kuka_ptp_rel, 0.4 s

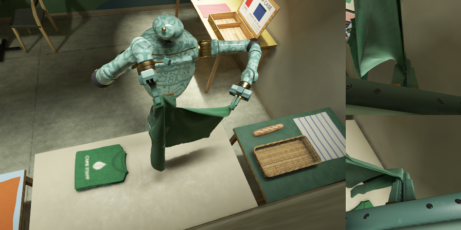R joints 117 34 -57 91 115 -124 -164, 505 -184 1642, 80 13 -58, 59 -25 76, 3. L joints 132 78 -125 118 -64 26 136, 483 244 1410, 64 -69 -33, 76 61 21, 3. Torso joints 542. Base. Camera 945 -298 2293, -47 20 -86, 27 96 8

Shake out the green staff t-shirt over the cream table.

R: PTP_REL {A1 0.86, A2 -0.26, A3 -0.67, A4 -0.85, A5 0.40, A6 0.22, A7 3.66}
R: GRIP(3.3)
L: PTP_REL {A1 -5.83, A2 -2.63, A3 -4.14, A4 3.05, A5 -11.24, A6 -13.89, A7 12.79}
L: GRIP(3.0)
